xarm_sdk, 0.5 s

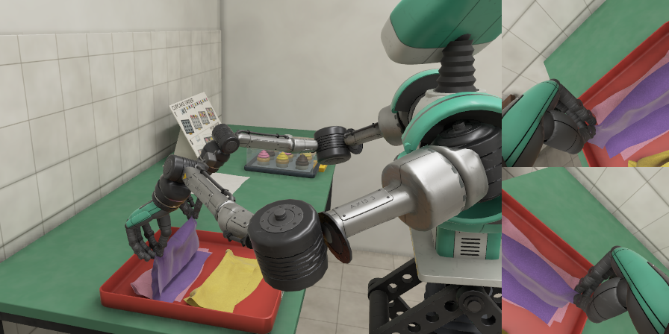R 605 -89 116, -7 2 -100, 99 12 -6, 0, tips 16 31 123, 21 44 124, 5 43 124, -13 47 122, -28 49 109. L 604 113 115, -7 -2 -100, -99 11 7, 0, tips 15 -35 123, 21 -47 125, 4 -44 124, -13 -47 121, -28 -49 109. Base. Camera 190 903 585, 24 -92 -30, -97 -25 2
right.set_servo_cartesian([605.2, -88.6, 115.9, -176.3, -1.4, 97.0])
right.set_gripper_position(0)
right.move_thumb(16.0, 31.5, 123.1)
right.move_index(20.6, 44.3, 123.5)
right.move_middle(5.1, 43.2, 123.8)
right.move_ring(-12.7, 47.2, 121.8)
right.move_little(-27.9, 48.6, 109.4)
left.set_servo_cartesian([603.8, 113.1, 115.2, 176.1, -1.6, -96.3])
left.set_gripper_position(0)
left.move_thumb(14.7, -34.8, 122.7)
left.move_index(21.5, -46.8, 124.5)
left.move_middle(4.1, -44.4, 123.7)
left.move_ring(-12.6, -46.9, 121.5)
left.move_little(-28.0, -48.7, 109.4)
base.move(0.0, 0.0, 0.0)

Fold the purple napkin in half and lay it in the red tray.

right.set_servo_cartesian([593.1, -88.7, 114.2, -176.2, -1.4, 97.1])
right.move_thumb(19.8, 64.3, 107.9)
right.move_index(17.7, 26.1, 113.2)
right.move_middle(5.0, 35.9, 119.4)
right.move_ring(-12.7, 47.9, 121.8)
right.move_little(-27.8, 48.6, 109.4)
left.set_servo_cartesian([591.7, 113.1, 113.6, 176.0, -1.6, -96.3])
left.move_thumb(19.9, -67.2, 106.7)
left.move_index(17.8, -26.2, 113.9)
left.move_middle(5.2, -36.5, 119.0)
left.move_ring(-12.6, -47.6, 121.2)
left.move_little(-27.9, -48.7, 109.4)
base.move(0.0, 0.1, 0.0)
